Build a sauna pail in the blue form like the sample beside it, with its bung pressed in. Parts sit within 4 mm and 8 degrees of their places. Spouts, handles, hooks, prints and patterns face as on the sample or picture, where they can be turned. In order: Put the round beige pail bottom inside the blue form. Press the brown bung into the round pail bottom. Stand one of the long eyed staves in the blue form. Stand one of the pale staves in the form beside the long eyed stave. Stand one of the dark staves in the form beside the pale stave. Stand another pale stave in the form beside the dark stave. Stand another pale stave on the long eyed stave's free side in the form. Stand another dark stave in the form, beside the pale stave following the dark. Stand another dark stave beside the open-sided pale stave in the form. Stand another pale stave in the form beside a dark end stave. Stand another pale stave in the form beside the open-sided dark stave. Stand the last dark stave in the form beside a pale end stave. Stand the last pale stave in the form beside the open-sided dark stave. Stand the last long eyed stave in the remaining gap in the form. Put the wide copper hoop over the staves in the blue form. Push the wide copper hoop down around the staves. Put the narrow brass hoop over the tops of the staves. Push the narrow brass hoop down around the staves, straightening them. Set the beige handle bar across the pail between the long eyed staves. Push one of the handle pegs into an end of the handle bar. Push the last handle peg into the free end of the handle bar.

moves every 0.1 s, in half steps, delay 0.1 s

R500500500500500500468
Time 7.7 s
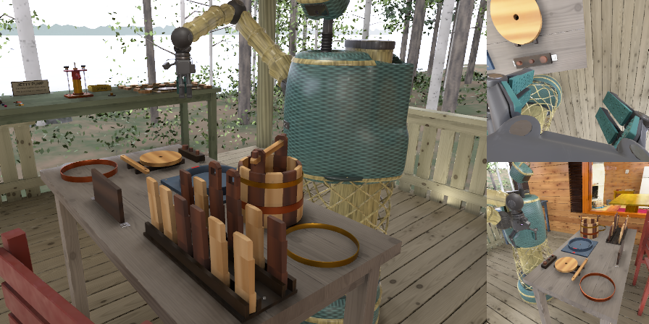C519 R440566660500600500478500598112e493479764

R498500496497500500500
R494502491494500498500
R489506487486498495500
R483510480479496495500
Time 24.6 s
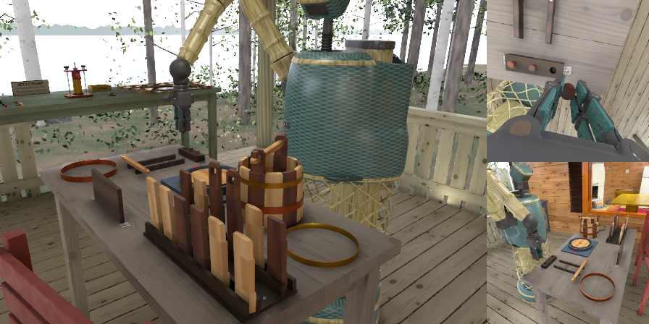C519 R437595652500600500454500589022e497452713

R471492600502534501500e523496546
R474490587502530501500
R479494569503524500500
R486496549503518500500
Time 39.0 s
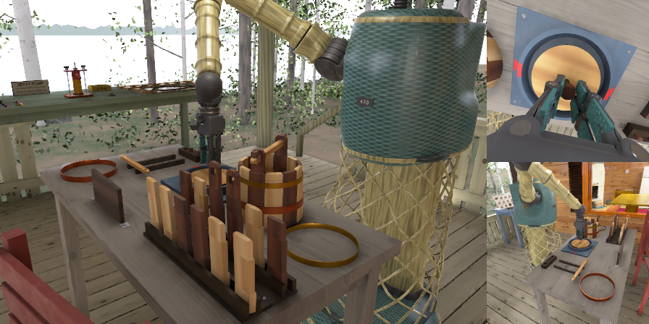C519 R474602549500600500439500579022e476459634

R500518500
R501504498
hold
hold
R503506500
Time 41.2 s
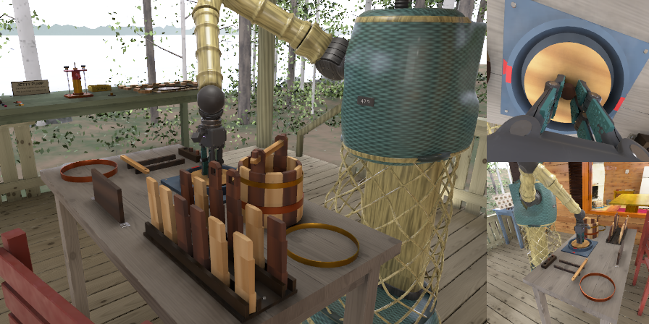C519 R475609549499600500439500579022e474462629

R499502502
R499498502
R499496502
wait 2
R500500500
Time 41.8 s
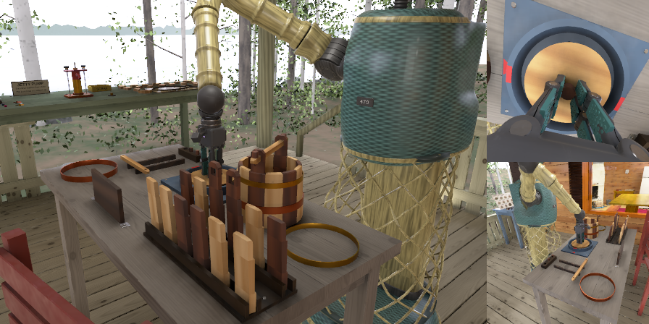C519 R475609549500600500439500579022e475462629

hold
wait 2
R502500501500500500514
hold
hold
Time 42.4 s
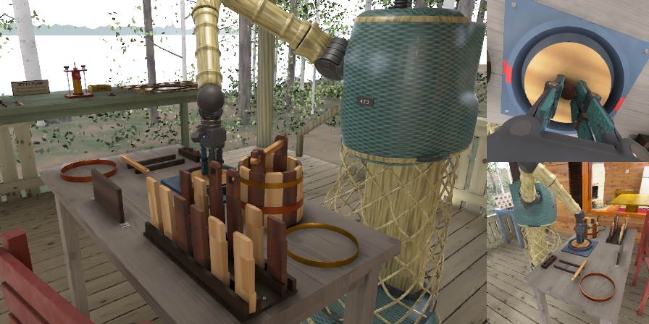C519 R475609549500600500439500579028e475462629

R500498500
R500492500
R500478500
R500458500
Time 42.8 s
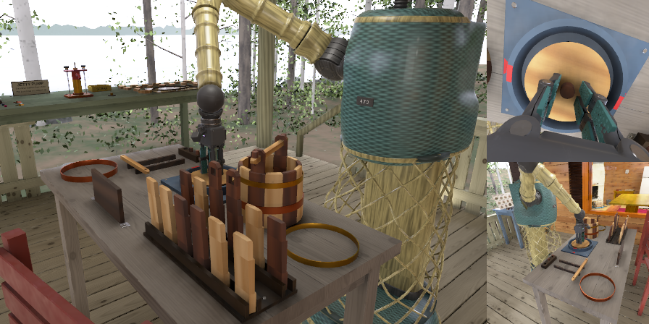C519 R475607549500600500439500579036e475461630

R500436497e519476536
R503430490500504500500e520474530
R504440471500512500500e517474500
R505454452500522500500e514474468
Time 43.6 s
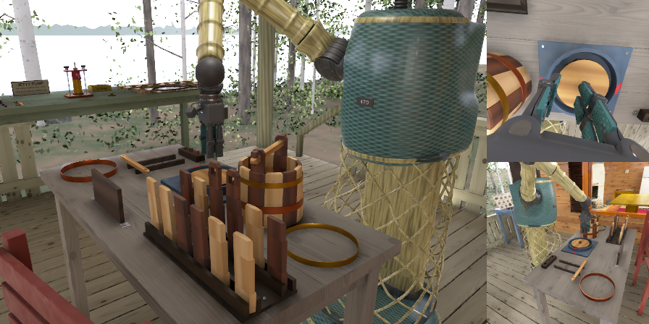C519 R476586530500600501465499594036e483449621

R508466417500538500500e522478429
R508464417499538502500e523480430
R510464415499538502500
R508464417498538499500
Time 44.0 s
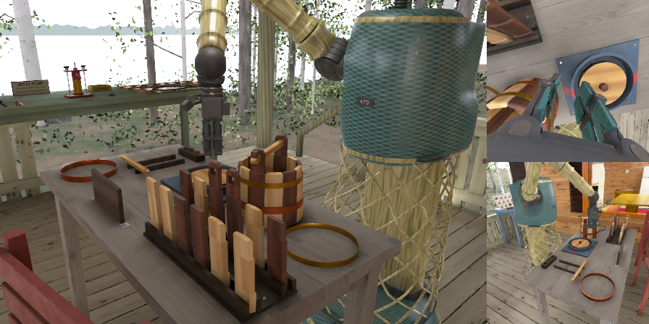C519 R478579515499600501490499599036e486446609

R510464415498540499500
R508464417499540502500e530488435
R508464417499538502500
R508464417500538500500
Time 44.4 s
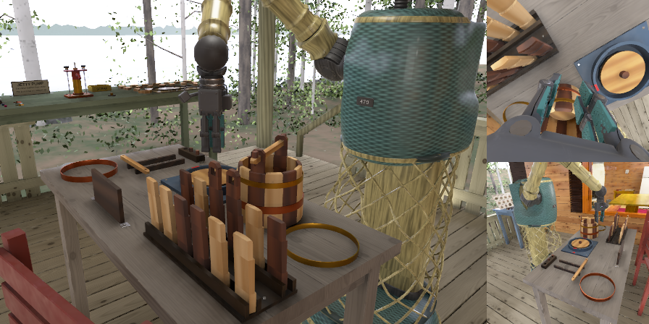C519 R479571497499600500519500598036e493443594

R508464417500538500500
R508466417500538500500e531498436
R507468419499538502500e530502438
R506472418499540502500e533504435
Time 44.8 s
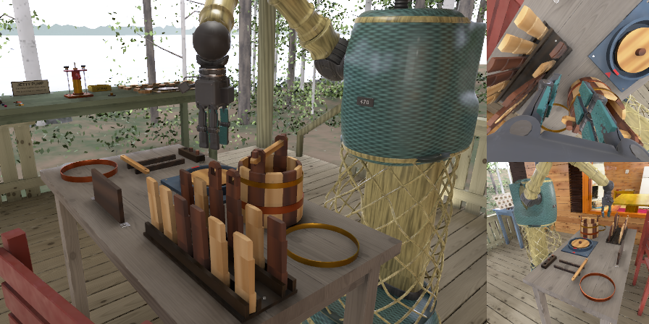C519 R481563477500600501550499587036e502441576

R508478414500540500500
R511486414498538499500
R509496423499534502500
R504500436499528502500
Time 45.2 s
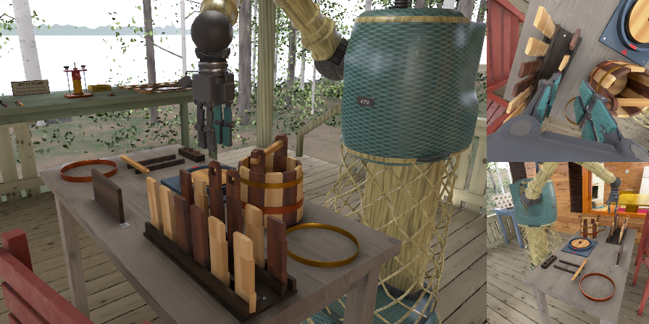C519 R483559459500600501572499569036e509444561

R504502454499520502500
R503502472497512500500e504514481
hold
R500498500500502500500
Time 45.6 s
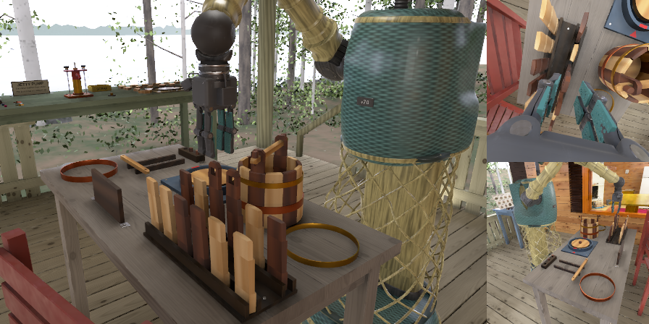C519 R483560452500600500579500561036e512447555

hold
R501500498
R500506500
R497518500
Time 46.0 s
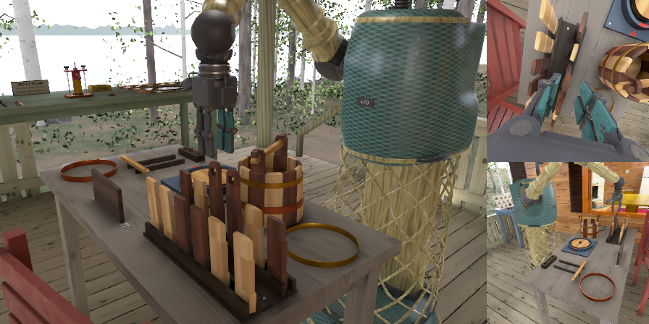C519 R483560452500600500579500561036e512447555

R498530499
R500542497
R501544498
R500536500
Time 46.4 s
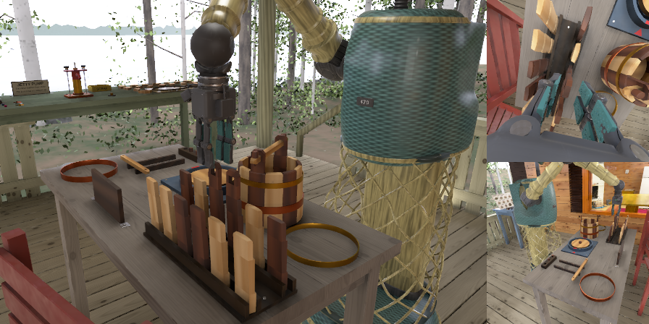C519 R483567452500600501579500561036e511450553

R500522500e490512497
R500510500e492506501
hold
hold
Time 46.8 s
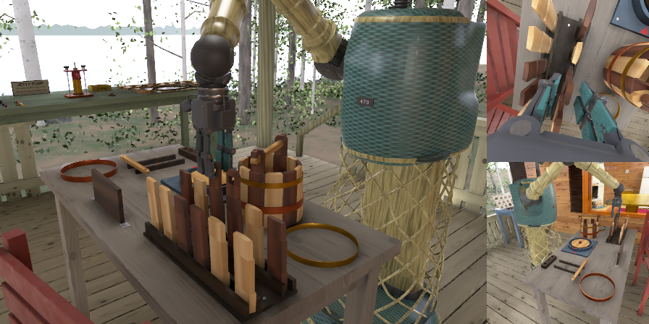C519 R483571452500600500579500561036e509452551

hold
R500498500500500500464
hold
hold
hold
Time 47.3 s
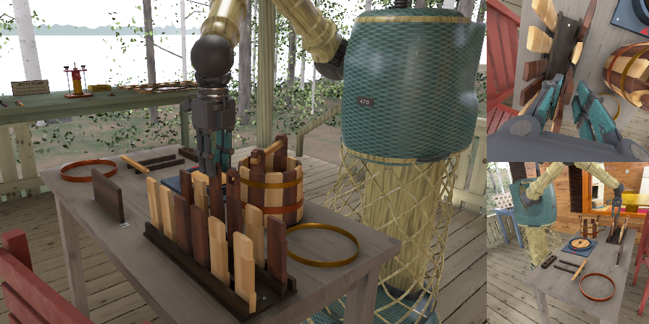C519 R483571452500600500579500561018e509452552

hold
hold
R501494498
R501480498
R502460501
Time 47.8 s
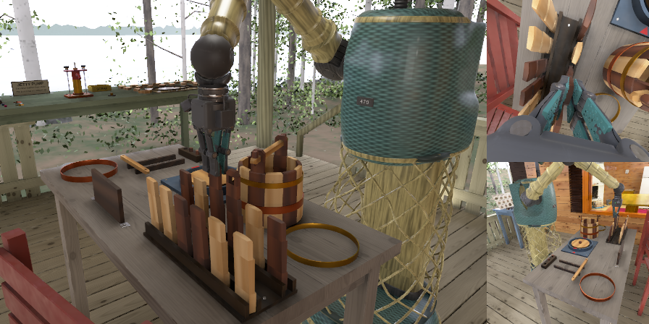C519 R483571451500600500579500561009e509452552

R502438501
R500418503500494500500e507468527
R498400506500482500500e502466538
R497394510500474500500e501466543
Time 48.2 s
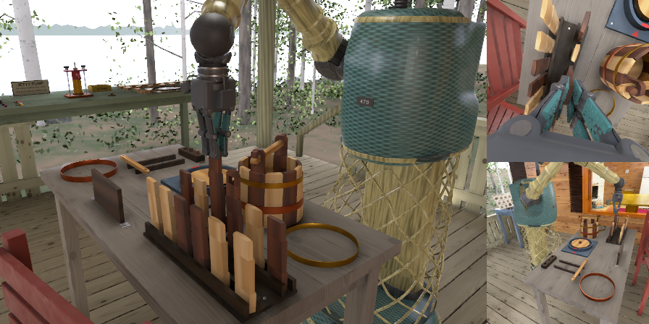C519 R483556452500600500577500564009e512445557

R499394512500470500500e499468542
R499404514500470500500
R496426522501472498500
R493450537501472498500
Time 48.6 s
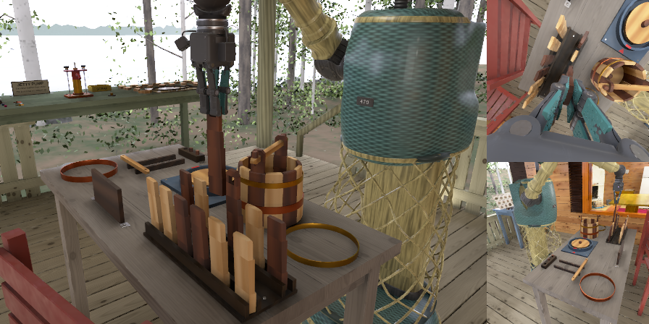C519 R482534455499600500561500579009e511438566

R488474561500472500500
R484488583500472500500e471480580
R483498599500470500500e463484595
R481506605500468500500e464488600
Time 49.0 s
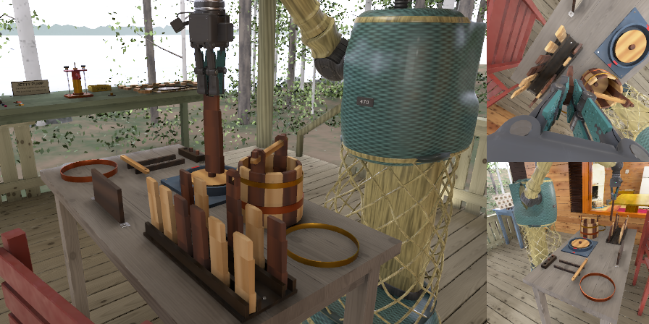C519 R480529466499600500546500589009e508435578

R481516605501466498500e465494599
R482524603501466498500e465502596
R482530603503466500500e465508596
R481532605503466500500e466512594
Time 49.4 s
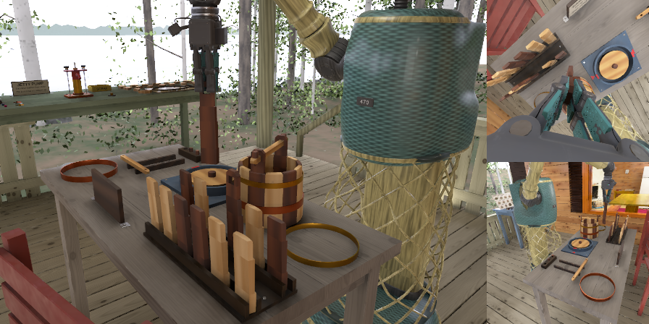C519 R476534492499600500519501598009e499434604

R480530602500466500500e469514596
R480532602500464500500e471518598
R482532603502466501500e474524597
R482532603503466500500e475528598
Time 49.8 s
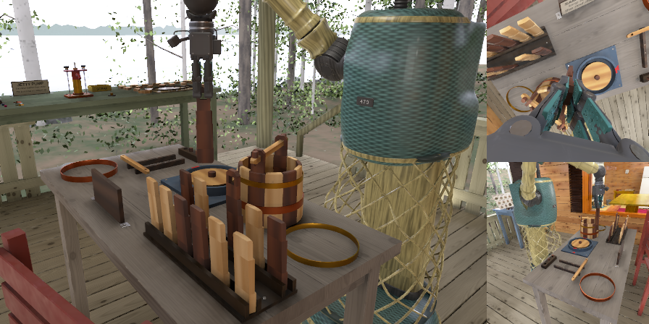C519 R471541514499600499493501600009e492438626

R482532603503466500500e480532599
R480530602501466498500e484534600
R483530601500466500500e487540602
R483532601502466501500e489544603
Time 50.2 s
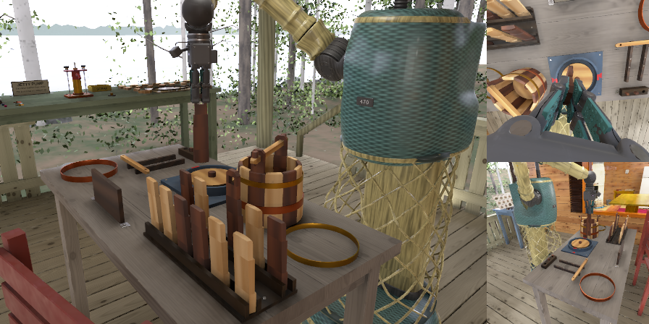C519 R467548536500600500468500595009e488445649

R481532600502466501500e493548601
R482530596503468500500e497550596
R484526583503472500500
R489524563502480501500
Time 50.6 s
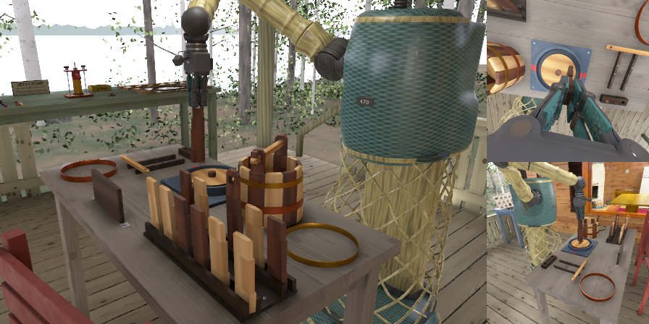C519 R464555557499600500445500584009e488456670

R493524537502488501500
R497522518502494501500
R499512504
R500502500500500500500
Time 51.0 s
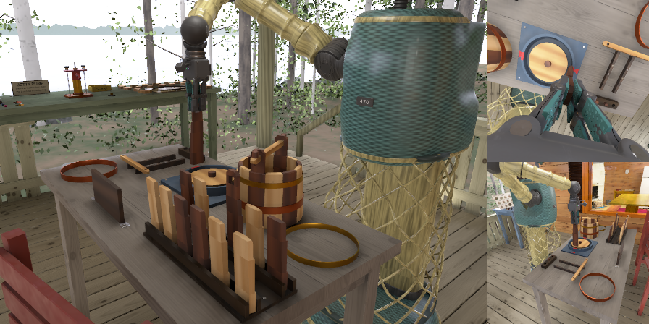C519 R462560565499600500438499579009e487460675

hold
hold
R501506496
R502514494
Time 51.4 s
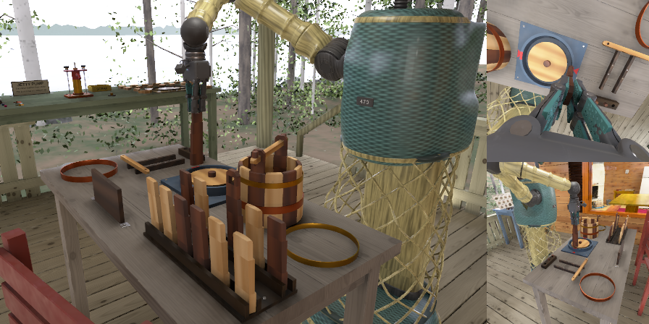C519 R462560565499600500438500579009e487460674

R501518496e490510493
R501520498
R500526500
R501530498
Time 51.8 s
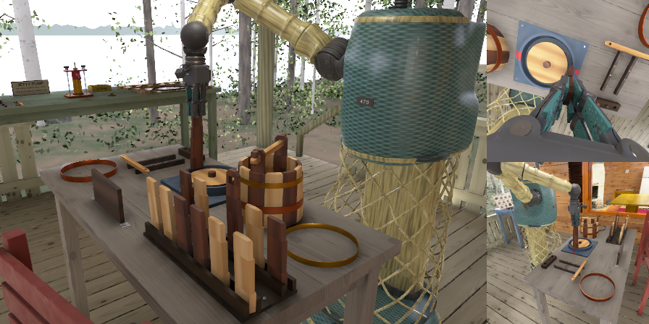C519 R462565564499600500438500579009e485461673

R501528498
R502520497
R503510500
hold
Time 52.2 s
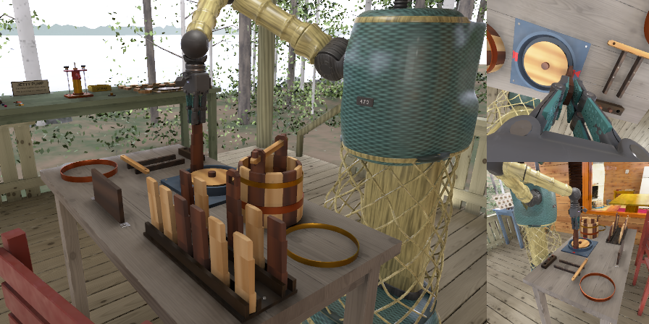C519 R462570564499600500438500579009e484462671

hold
hold
R501498498500500500525
hold
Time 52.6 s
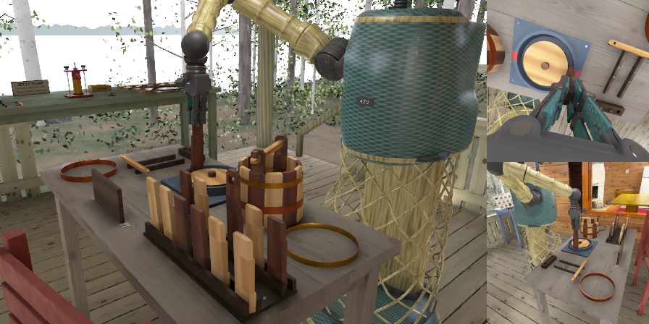C519 R462570564499600500438500579009e484462671

hold
hold
hold
hold
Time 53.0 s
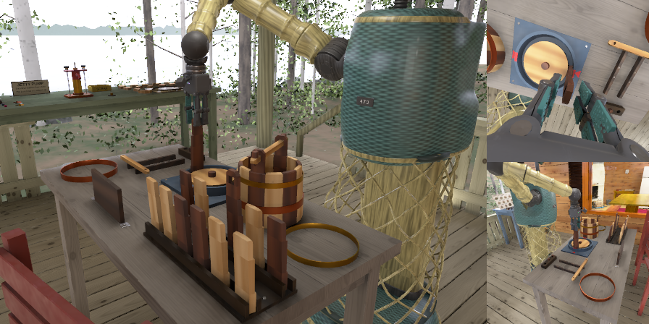C519 R462570564499600500438500579034e484462671

R500492500
R500478500e504500508
R501458498e509494511
R503442500e515486513
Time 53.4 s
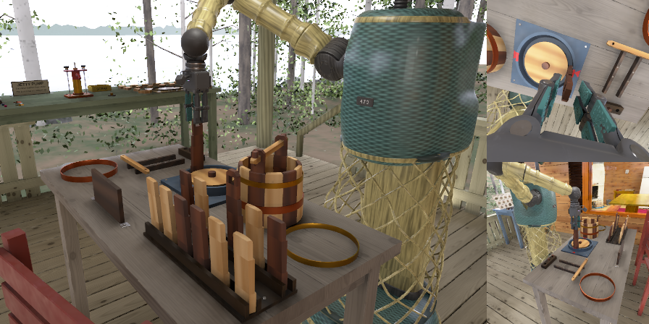C519 R462567564499600500438500579034e485462672

R504442491501504498500e515480503
R504456478501510498500
R504478461500516500500
R507498446500522500500
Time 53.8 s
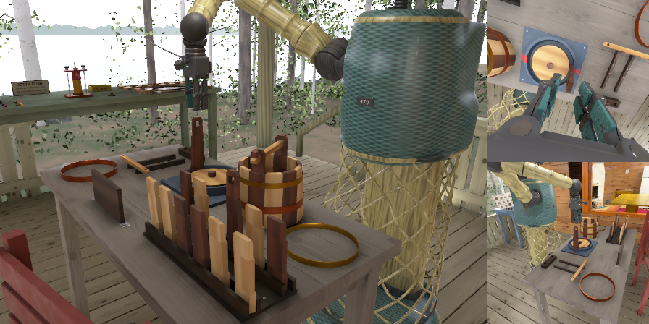C519 R463556560499600500444500583034e488456670

R509508433502530501500e490468419
R510512421502536501500
R511516417500536500500
R512516415500536500500e495476402
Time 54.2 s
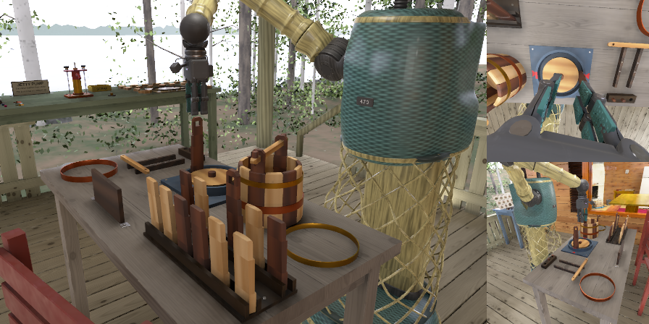C519 R465558546499600501463498593034e486451655

R511514417500536500500e496482403
R510514418500538500500e501484404
R511516417497538500500e504486406
R511516417499538502500e505490408
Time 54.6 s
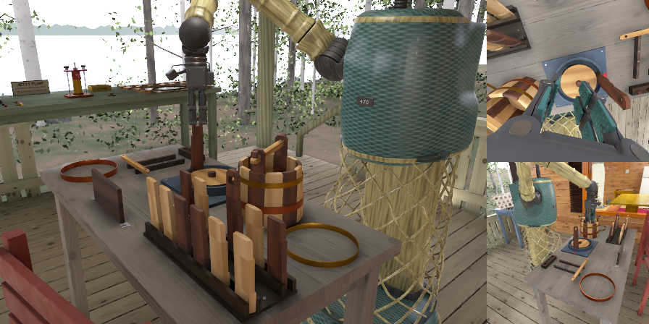C519 R467562526500600502493498600034e486445628

R511514417500536500500
R511516417500536500500
R511516417499536502500
R510514418499538502500e512504415
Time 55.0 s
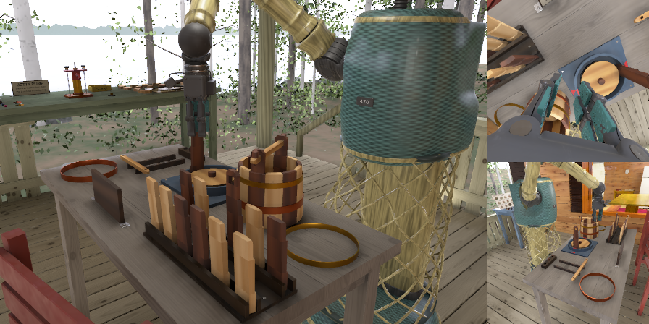C519 R469566508500600503521498598034e489444606

R510514418498538499500
R510516418498536499500
R511516417500536500500
R512514415500538500500e521516416
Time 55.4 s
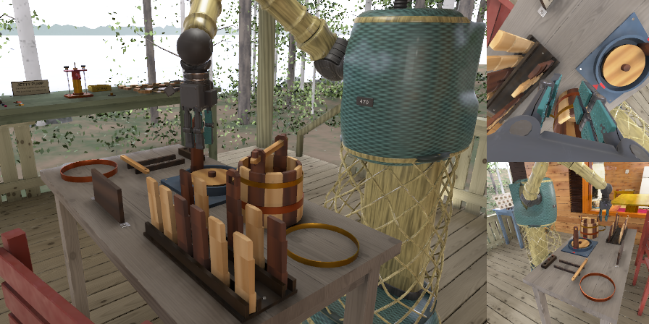C519 R471569490501600503547497588034e492446587

R511516417499538502500e518520421
R509516420499536502500e521522424
R508514424500534500500
R511512431500530500500
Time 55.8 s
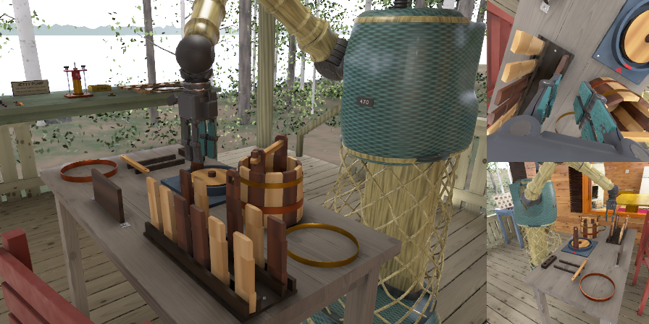C519 R473572472502600503569497572034e497451570

R508510444499524502500
R505508462497518500500
R504504478498512499500
hold
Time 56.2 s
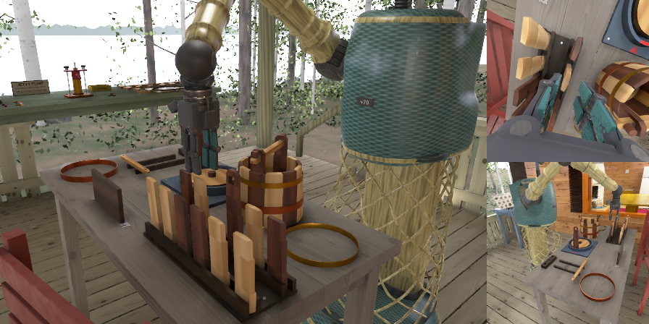C519 R474574463502600502579497561034e500454561

hold
hold
R500512500
R500528500e492514494
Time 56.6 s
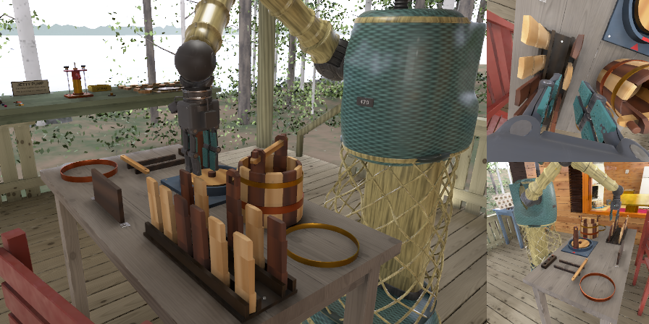C519 R474575463502600502579497561034e500455561

R500540500e489522492
R498544499e491522489
R500538500e494518488
R501524498e496512492
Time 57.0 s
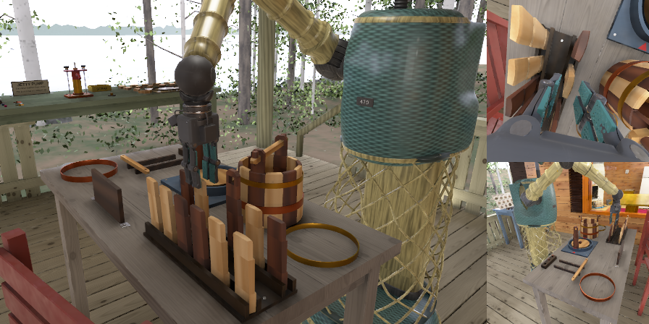C519 R474583463502600502579497561034e498459559

R503512500e498508496
hold
R500500500
hold
hold
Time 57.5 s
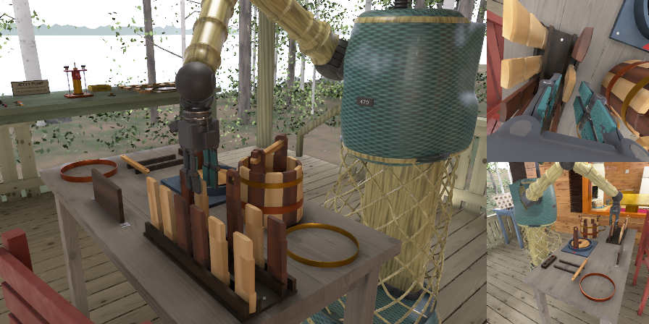C519 R474585463502600502579497561034e498460558

hold
R500498500500500500466
hold
hold
hold
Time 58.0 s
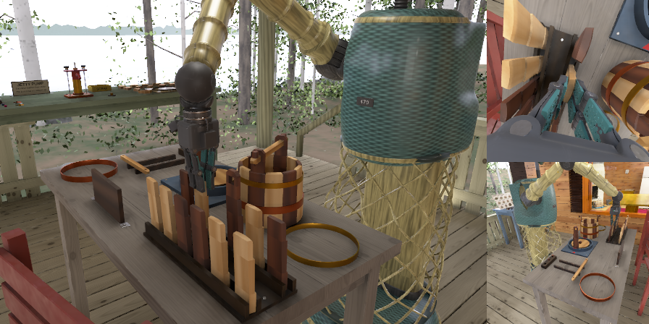C519 R474585463502600502579497561011e498460558

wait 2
R502492501
R502478501
R502458501
R502440501e509472519
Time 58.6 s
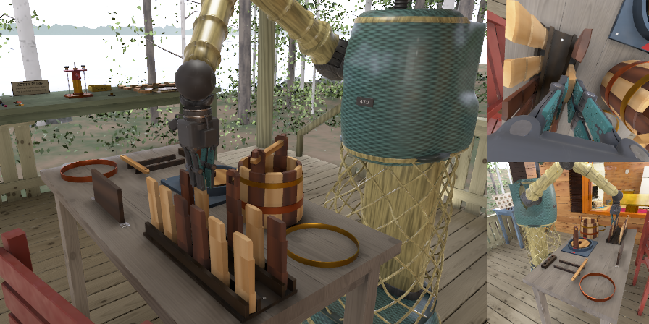C519 R474582463502600502579497561011e499457560

R505440514500498500500e504468528
R509458531500492500500e500466537
R516478556500484500500e496464549
R521490580500478500500e492462566
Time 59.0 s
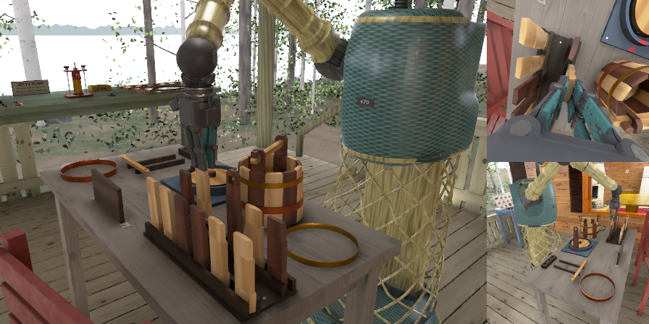C519 R476572468502600501576498564011e499450568

R521496597500474500500e488462578
R520496609501472498500e486464587
R518496612503470500500e485468593
R513496611503470500500e485474595
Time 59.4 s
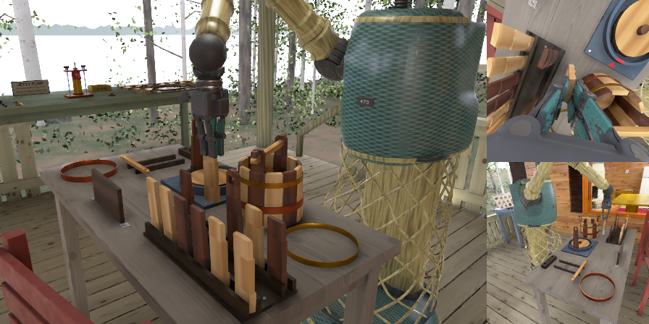C519 R480571489501600501562498578011e497442586

R509496613503470500500e487478597
R506496614501472498500e487482599
R505496612501472498500e489486603
R502498613502470501500e490492606
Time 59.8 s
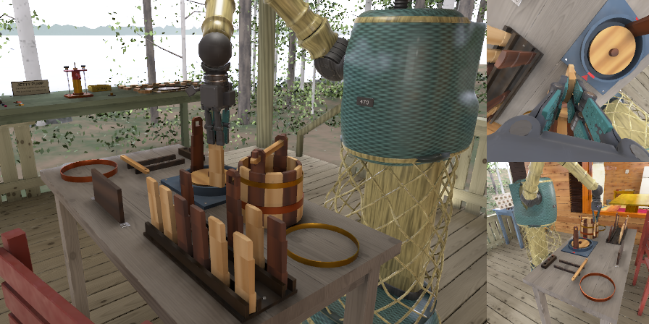C519 R482570513501600502544498590011e494437608

R499498613502470501500
R495496612503470500500
R495496612503470500500e497506616
R494498614503470500500e499514620
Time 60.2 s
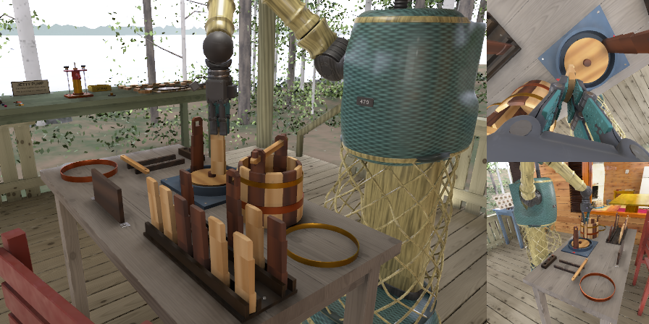C519 R482570537500600502523498597011e493437633

R492502613503472500500e503518618
R491504607502474501500e506520614
R490506592502476501500e507522599
R487510572503480500500e505522575
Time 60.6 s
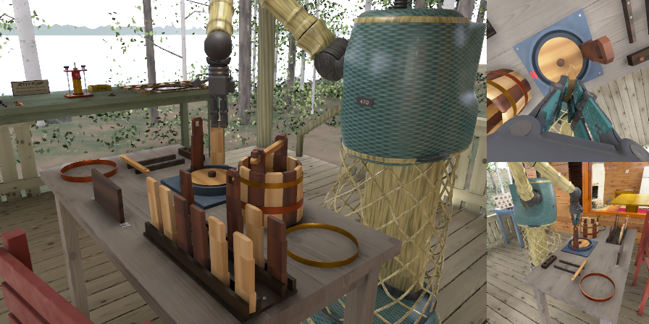C519 R481570561500600502502498600011e494442658

R480516547503488500500e500520544
R474520523e493516517
R478516506
R489508502
